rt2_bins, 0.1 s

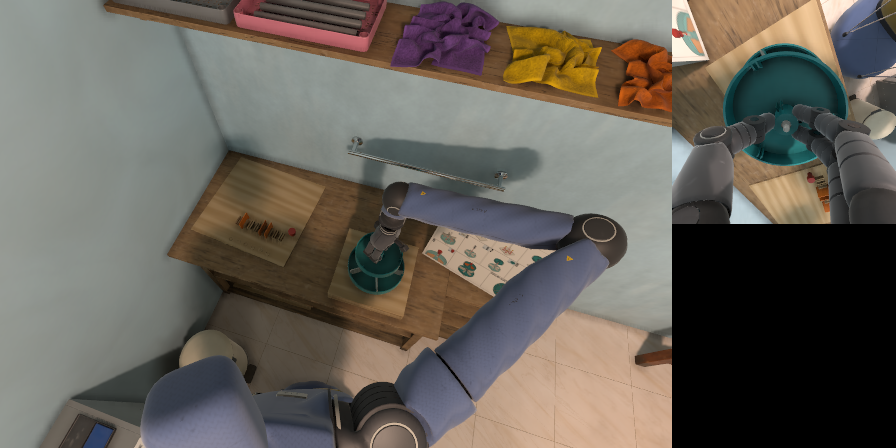R 597 -361 236, 2 3 -100, -58 82 1, 20, tips 0 -22 176, 15 20 178, -15 21 178. Base. Camera 108 -148 1371, 48 -5 -88, -11 -99 0

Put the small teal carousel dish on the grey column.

0 128 128 128 128 128 128 244 128 120 130 128 134 130 128 134 130 128 128 128
